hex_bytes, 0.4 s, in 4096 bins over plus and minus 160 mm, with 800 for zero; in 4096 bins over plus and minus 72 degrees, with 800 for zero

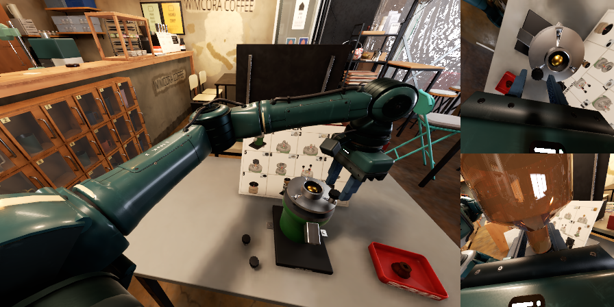R 479 216 161, -78 -1 63, 63 0 78, 42. L 258 291 277, 0 100 0, -11 0 99, 41. Base. Head 29 35. Camera 528, 0 57 82, 100 0 0

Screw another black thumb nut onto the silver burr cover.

800800800800800800B5EB4E72A7698067FD4F884B800800800800800
